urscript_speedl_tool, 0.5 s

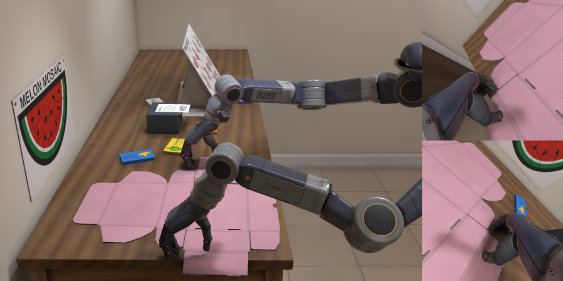R -28 664 1270, 17 99 0, -98 17 -3, 53, tips 15 13 125, 21 81 125, 4 81 125, -12 81 122, -27 83 109. L -49 664 866, 17 99 -2, 98 -17 -13, 52, tips 15 -13 124, 21 -81 126, 4 -80 125, -12 -81 122, -28 -83 110. Base. Camera 1464, 0 42 91, 100 1 0

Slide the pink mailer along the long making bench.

speedl(in_tool([0.013, -0.050, 0.010, 0.01, -0.02, -0.01]), a=5) # right
rq_move(114) # right
set_thumb([0.000, 0.000, 0.000]) # right
set_index([0.000, 0.000, 0.000]) # right
set_middle([0.000, 0.000, 0.000]) # right
set_ring([0.000, 0.000, 0.000]) # right
set_little([0.000, 0.000, 0.000]) # right
speedl(in_tool([0.015, 0.056, 0.011, 0.00, 0.00, -0.01]), a=5) # left
rq_move(116) # left
set_thumb([0.000, 0.000, 0.000]) # left
set_index([0.000, 0.000, 0.000]) # left
set_middle([0.000, 0.000, 0.000]) # left
set_ring([0.000, 0.000, 0.000]) # left
set_little([0.000, 0.000, 0.000]) # left
set_base([0.000, 0.000, 0.000])
